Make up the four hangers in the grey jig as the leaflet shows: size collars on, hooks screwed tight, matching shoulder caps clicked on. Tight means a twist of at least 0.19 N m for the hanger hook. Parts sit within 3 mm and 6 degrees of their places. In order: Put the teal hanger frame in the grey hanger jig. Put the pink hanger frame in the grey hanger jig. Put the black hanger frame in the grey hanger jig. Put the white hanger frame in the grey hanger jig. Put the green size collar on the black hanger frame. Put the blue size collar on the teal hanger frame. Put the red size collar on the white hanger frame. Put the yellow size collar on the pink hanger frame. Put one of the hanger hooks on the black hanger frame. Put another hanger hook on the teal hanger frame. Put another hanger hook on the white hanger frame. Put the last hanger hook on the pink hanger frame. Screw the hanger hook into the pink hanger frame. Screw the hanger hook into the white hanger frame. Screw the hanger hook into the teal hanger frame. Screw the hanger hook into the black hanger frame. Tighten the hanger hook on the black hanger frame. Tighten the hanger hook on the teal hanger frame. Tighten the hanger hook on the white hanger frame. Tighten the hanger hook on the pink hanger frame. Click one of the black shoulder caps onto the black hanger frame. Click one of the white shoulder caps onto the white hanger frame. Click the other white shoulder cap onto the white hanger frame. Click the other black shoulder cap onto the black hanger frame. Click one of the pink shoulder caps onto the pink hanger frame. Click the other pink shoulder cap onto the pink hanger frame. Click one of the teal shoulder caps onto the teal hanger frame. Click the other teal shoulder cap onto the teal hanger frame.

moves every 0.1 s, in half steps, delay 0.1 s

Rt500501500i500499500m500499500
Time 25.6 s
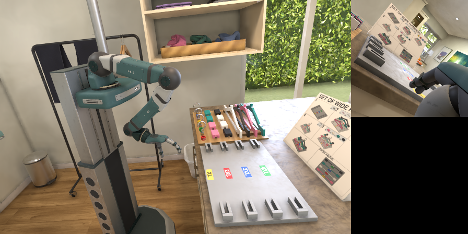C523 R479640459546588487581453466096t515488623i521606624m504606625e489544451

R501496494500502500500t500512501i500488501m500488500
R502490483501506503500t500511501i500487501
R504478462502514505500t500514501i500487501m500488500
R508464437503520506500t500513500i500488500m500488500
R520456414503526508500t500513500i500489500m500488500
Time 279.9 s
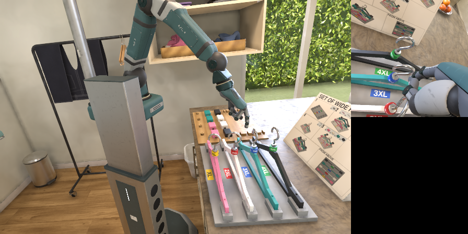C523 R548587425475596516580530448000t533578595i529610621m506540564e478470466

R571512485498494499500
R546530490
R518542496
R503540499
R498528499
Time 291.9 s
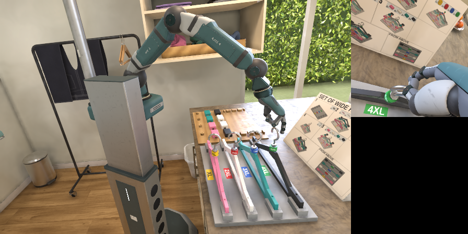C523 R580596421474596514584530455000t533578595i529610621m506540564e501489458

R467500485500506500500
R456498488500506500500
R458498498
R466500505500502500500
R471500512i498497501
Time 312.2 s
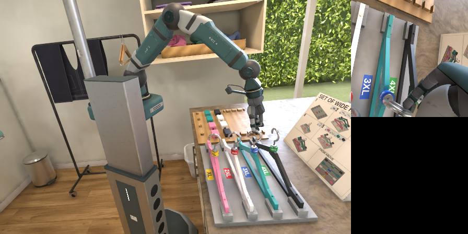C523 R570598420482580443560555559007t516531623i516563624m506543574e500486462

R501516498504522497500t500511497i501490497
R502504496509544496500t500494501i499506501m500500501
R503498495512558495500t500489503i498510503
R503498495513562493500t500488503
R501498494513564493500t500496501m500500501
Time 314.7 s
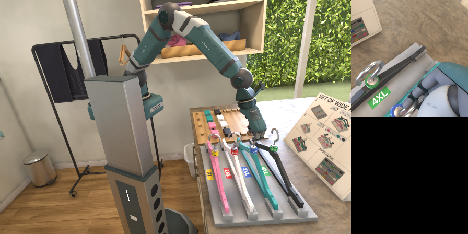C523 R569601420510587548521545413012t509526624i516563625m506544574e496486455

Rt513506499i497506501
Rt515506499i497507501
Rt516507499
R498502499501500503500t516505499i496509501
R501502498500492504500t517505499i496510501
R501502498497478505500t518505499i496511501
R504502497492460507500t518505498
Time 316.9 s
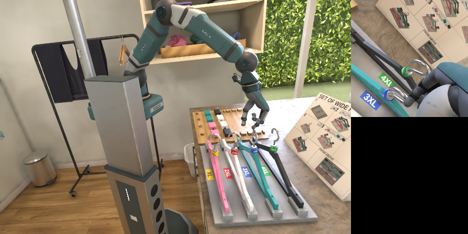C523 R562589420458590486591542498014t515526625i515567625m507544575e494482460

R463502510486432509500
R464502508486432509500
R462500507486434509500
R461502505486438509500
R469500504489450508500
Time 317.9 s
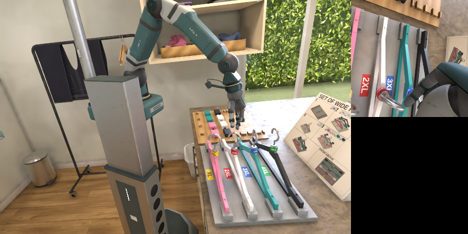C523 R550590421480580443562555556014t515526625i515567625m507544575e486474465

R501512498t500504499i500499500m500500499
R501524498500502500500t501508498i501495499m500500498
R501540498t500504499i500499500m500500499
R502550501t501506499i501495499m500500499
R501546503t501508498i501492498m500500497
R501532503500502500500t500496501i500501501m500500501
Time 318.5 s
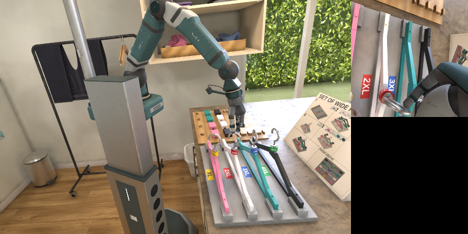C523 R550597420479580444563555555007t515532623i516564625m507544573e490478463

R500516500504520497500t499493501i499504501
R502504496509542496500t499491502
R501498494510556494500t499496501
R501498494513560493500t500499500
R501498494511562492500
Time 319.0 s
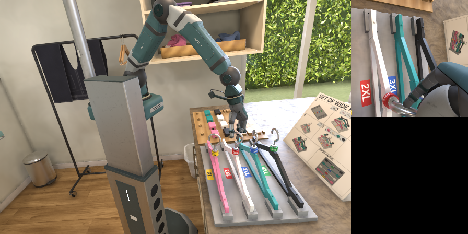C523 R550601420469583454576551541012t515527624i515565625m507544574e492480461

R501498494511562492500
R501498494511562492500t500501500
R500498496513562493500
R498498495511562492500
R498498495511560492500
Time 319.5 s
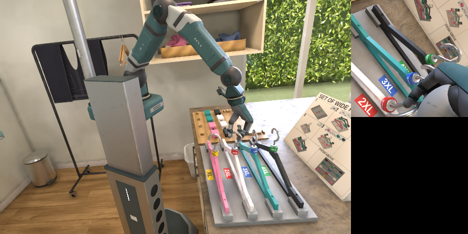C523 R550601420457589485590543498011t514528624i515565625m507544574e492481459

R498498495511562492500
R497500494511562492500t501501500
R496500491511562492500
R495500493511562492500
R497500494512562490500t501500500i499501501
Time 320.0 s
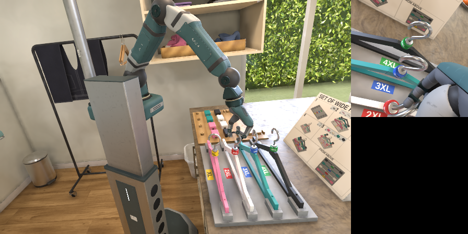C523 R549601420464592517580539454011t515528624i516565625m507544574e490481457

R496500495512562490500
R494500495511558492500i499502501
R494500495511554492500i499502500
R494502495510550494500
R495502497510546494500t504502500
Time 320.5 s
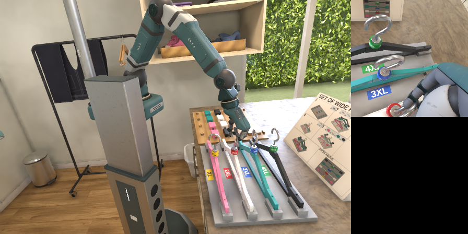C523 R549601420487591540550541423012t512527624i516564626m507544574e488479456

R495500497508544493500t506503500i499504500
R495502497507542495500t508504500i498505501
R495502497506528497500t509504500
Rt510504500i497506501
Rt512505499
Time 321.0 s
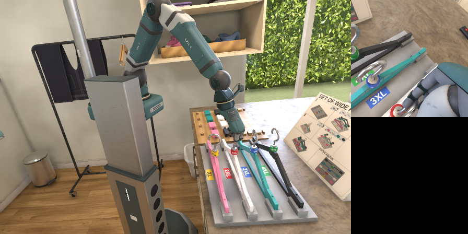C523 R549601420507588546524544413012t509526624i516563625m507544574e487478456

Rt513505499
Rt514506499i497507500
Rt516506499
R499502497502500501500t517505499i497509500
R499502497500490504500i496510501
R501502498497478505500t518504499i496511501
R504502497494460508500t518504499i496511501
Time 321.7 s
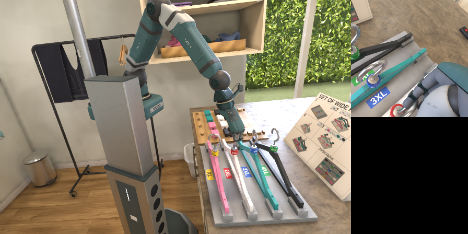C523 R549601420504589546528543414012t512527624i516564625m507544574e487479457

R504502497490444511500t517504499i496511501
R505502498490436511500t514503499i496511501
R507500499488434510500t509501499i496511501
R510502498488432510500i496511501
R507500499488434510500t498499500i497509501
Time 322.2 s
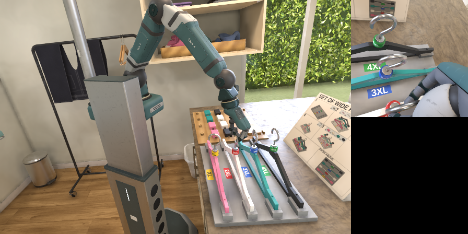C523 R549601420479592534561539431011t527530624i515568625m507544574e489480456

R506488501489444508500t489497501
R506470501492456507500t487497501
R504450502495474504500t492497501i500497500
R498440504496482503500t495498500i501492499
R486454506494468503500t498499500
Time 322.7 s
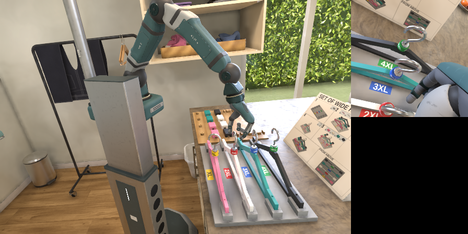C523 R550596419463592513583539460018t517527624i513576626m507544574e488478459

R474478507489448508500i501495499
R469496508488436510500
R466502509487432511500
R464500508485432510500
R464500508486432509500
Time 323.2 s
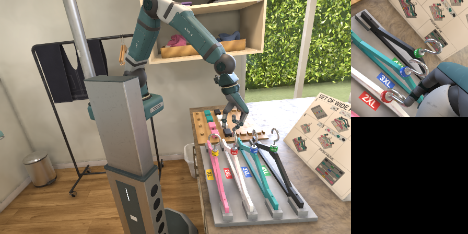C523 R543590420457589487590543495015t515526624i515568625m507544574e483474463

R462500507485432510500
R461502509487432511500
R462502507487434511500
R463502506488438510500
R470500502489452508500
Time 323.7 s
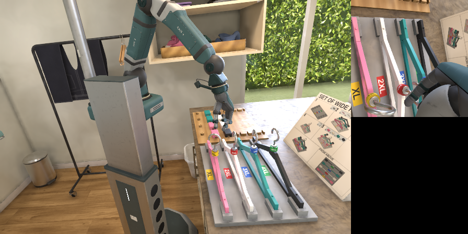C523 R533590421471581450572553545015t515526624i515568625m507544574e476469467

R478500502493466505500
R488500501496482503500
hold
hold
hold
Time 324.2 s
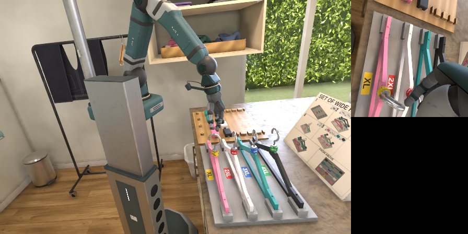C523 R530590421481578441559558556015t515526624i515568625m507544574e474468468

R501512498t500502500i500497500
R501524498t501511497i502488497m500500498
R501540498t500504499i501495499m499500500
R500550500t501513496i502487496m500500498
R499546502t500499501i500501501m500500501
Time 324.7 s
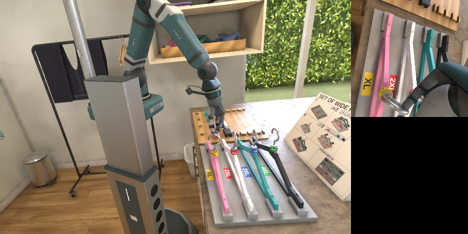C523 R530596421480578441560558556004t516533623i516560624m506543573e477470466

R502532501500502500500t500501500i500499500m500500499
R503516499504520497500t499492503i498509503m500500502
R502504496507540495500m500500501
R503498495511554492500
R500496496511560492500t500498500
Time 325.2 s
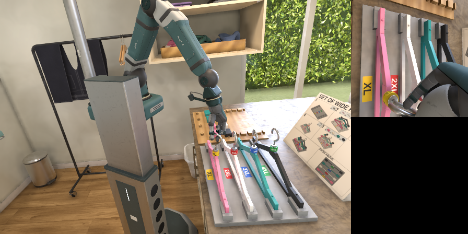C523 R530601420472581448570554546009t515529624i515564625m506544574e482473463

R500498496511562492500i500501500
R501498494512562490500
R501498494511562492500
R500498496511562492500
R500500496511560492500
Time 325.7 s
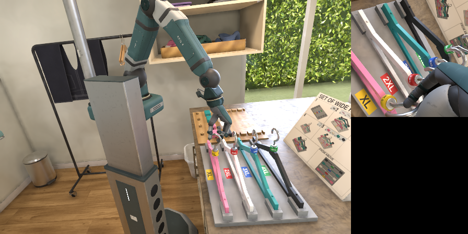C523 R529601420457587478589545506011t515528624i515565625m507544574e482474461

R499500493510562489500
R499500493510562489500
R498498495510562489500
R497498494511562492500
R495500493511562492500
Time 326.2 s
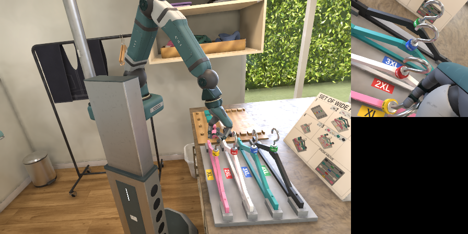C523 R529601420462592513581540457011t515528624i515565625m507544574e480474459

R495500493510562489500
R497500494510562489500i499501500
R494500495509558491500i499502500
R494500495509554491500t502501500
R494500495508550493500t503502500i499503500
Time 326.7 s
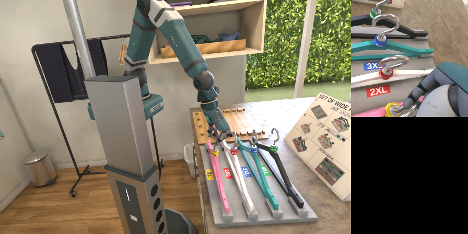C523 R529601420483592536552539424012t512527624i516563625m507544574e478473458

R496500495508546493500t505503500
R496502495508544493500t506503500
R493502496507542495500t508504500i498505501
R495500497506528497500
R497500496t509505500i497506501
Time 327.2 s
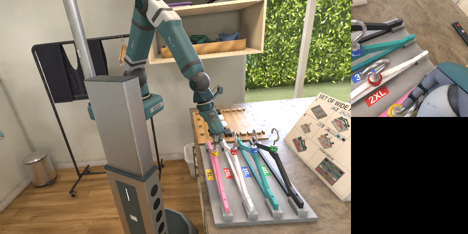C523 R529601420502590544527542413012t510526625i516563625m507544574e477473458

Rt511505500
R497502496t513506499i497506501
Rt514506499
Rt515507499
R497502496502500501500t516505499i496509501
R497502496499492502500t517505499
R498502495497480505500t518505498i496510501
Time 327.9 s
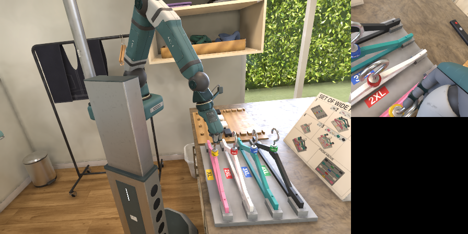C523 R529601420502590544527542413012t510526625i516564625m507544574e477473458

R500502496495462509500i496511501
R503502495492446511500t516505498
R505500496490436511500i496511500
R505500498490434511500t509503499i496512501
R507502499490434511500t505501499i496512500
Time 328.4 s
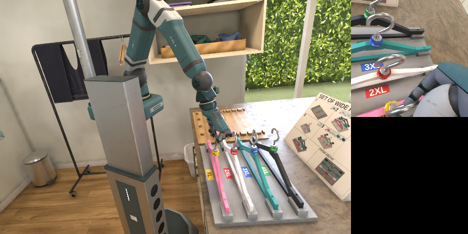C523 R529601420476592531562539432010t526530623i515567625m507544574e479473458

R507500499490436511500t500499500
R507492499491442509500t492497501
R506478501492452507500t489496502
R504458502495470504500t490497501i499501500
R501440503i501493500
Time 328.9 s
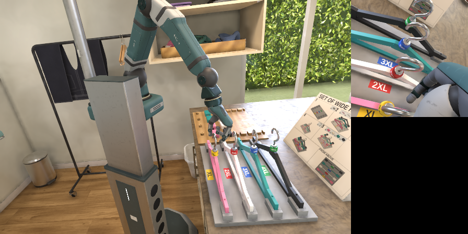C523 R530598419461592510583540461018t519527624i513577626m507544574e479473459

R500428500t497499500i501491500
R500428500
R500442500i501496500
R502462501
R500480500
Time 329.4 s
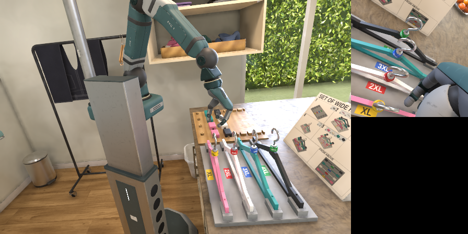C523 R529582419461592509584540462014t515526624i515568626m507543574e471468466

hold
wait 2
Rt500499500i500502500m500500501
Rt500491502i500511502m499500509
Rt500478502i500525501m498513533
Rt500468499i504531499m497542547
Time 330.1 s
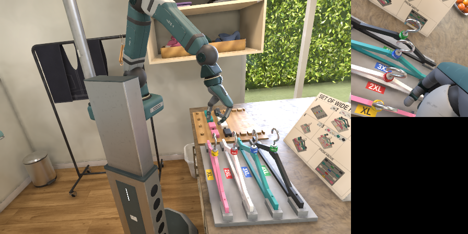C523 R530580419460591509584540462017t515524625i515570626m506543576e470467467

Rt500470497i504526497m498555541
Ri505516497m500546519
Rm500529503
hold
hold
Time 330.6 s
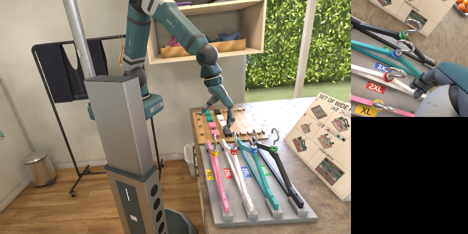C523 R530580419460591509584540462096t515488623i520605624m504599626e470467467

Rm500503500
B500500497
B500500490
B500500479
B501500467
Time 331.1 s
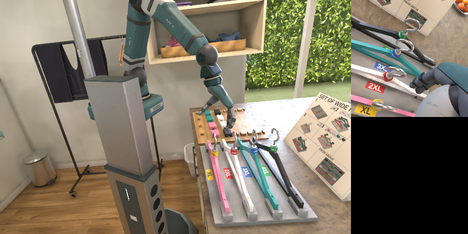C523 R529580419460591509583540462096t515488623i521606624m504607625e470467467

R501500498 B501500456
B501500447
R498500499 B501500438
B501500431
B501500425
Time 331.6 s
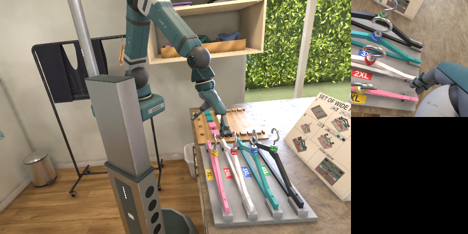C523 R519580405462591516576540449096t515488623i521606624m504607625e469467462

R500500500 B501500421
B501500417
B501500416
B501500417
B501500419
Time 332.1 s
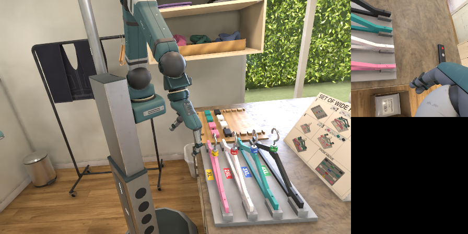C523 R496580385468591526558540429096t515488623i521606624m504607625e464467454

B501500422
B501500427
B501500433
R500500500 B501500441
B501500451
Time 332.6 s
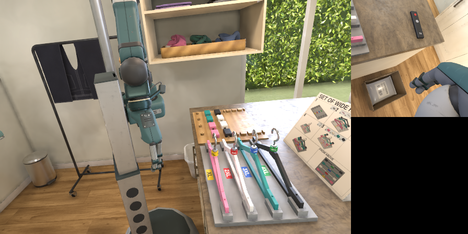C523 R470580373476591533537540416096t515488623i521606624m504607625e458467448

B501500461
R500500500 B501500472
B500500483
R502500501 B498500494
B489500501
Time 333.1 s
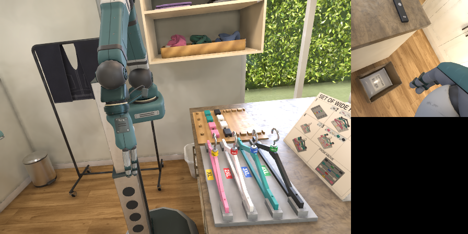C523 R457580370481591536526540412096t515488623i521606624m504607625e454467446

B474500505
B459500507
B448500508
B443500509
B444499509
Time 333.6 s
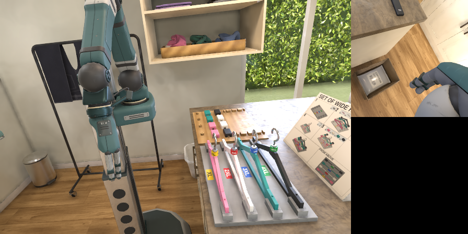C523 R443580367480591536527540412096t515488623i521606624m504607625e440467443

B450499509
B462500506
B478500502
hold
hold
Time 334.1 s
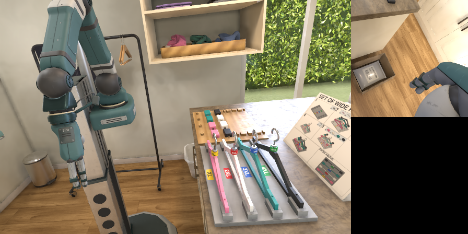C523 R423580363480591535529540413096t515488623i521606624m504607625e419467438

hold
hold
hold
hold
hold
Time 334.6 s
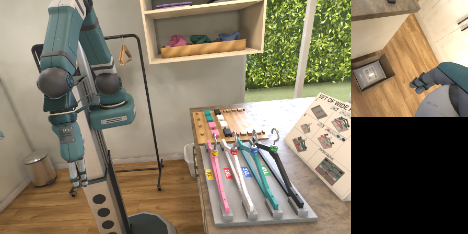C523 R424580363480591535529540413096t515488623i521606624m504607625e419467438

R511500510500498500500t500511501i500489501m500488500
R520500522498496499500
R542502545496494498500t500515501i500486501m500489500
R563502565495490497500t500512500i500489500m500488500
R582504586493484496500t500512500i500489500m500488500
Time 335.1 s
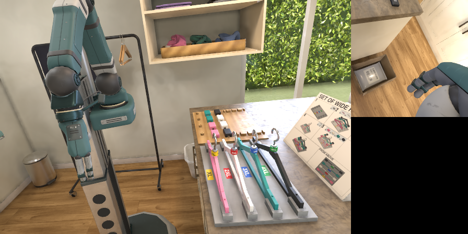C523 R429581367479592533532539413080t515499624i521594625m504595625e420466442

R592504596493480496500t500506500i500497500m500490500
R600504602494476495500t500505500i500496500
R604504604495474493500t500504500m500499500
R605504605495470493500t501512499i500491499m500498499
R607504606496468491500t500502500i500499500m500498500
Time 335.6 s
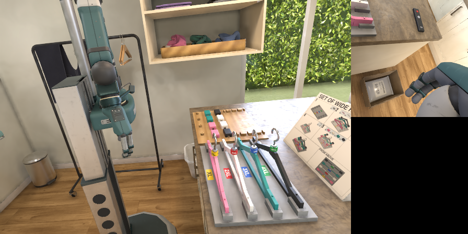C523 R450582391477595523549532419058t515511624i521584626m504583626e422462459

R609506607497466492500t500498500m500499500
R612506606498464490500
R614508602498464490500
R614512602499464488500
R611518608499464488500
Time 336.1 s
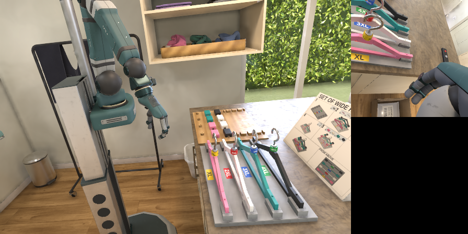C523 R475583415478597513573525437055t515512624i521582626m504582625e421461467

R605524614501466489500
R599530617501468489500
R595534615504468488500
R596540614504472488500
R598546610504474488500
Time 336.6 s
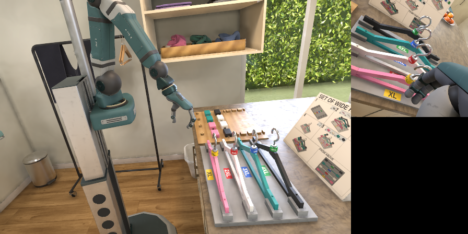C523 R500590441483598507591518462055t515512624i521582626m504582625e433462465

R596548606506476489500
R596550606506478489500
R595552604506482489500
R595552604506484489500
R593552603507486490500
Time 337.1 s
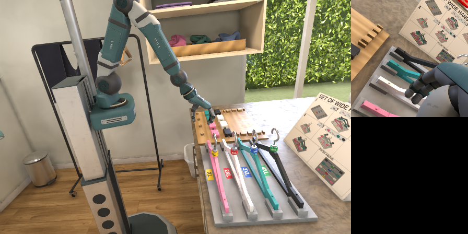C523 R524602466489599507598512482055t515512624i521582626m504582625e457470468

R591550602507488490500
R592552600507490490500
R592552600507490490500
R591552597507492490500
R587552593509494491500
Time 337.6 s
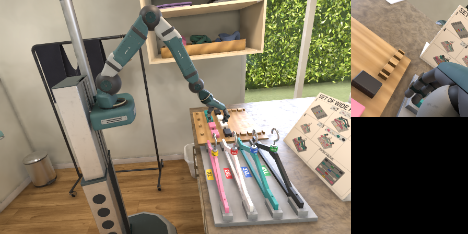C523 R547615491495599512600506494055t515512624i521582626m504582625e477485478

R573558576508496493500
R555562558505498494500
R533554535505498496500
R515540515
R503522504
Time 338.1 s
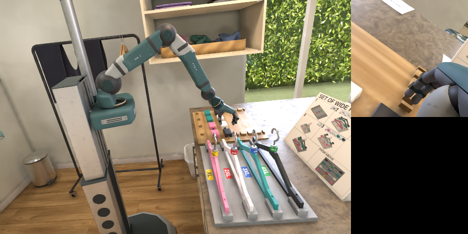C523 R563629508499599517600502498055t515512624i521582626m504582625e489503487

hold
hold
hold
R501508498
R501518498
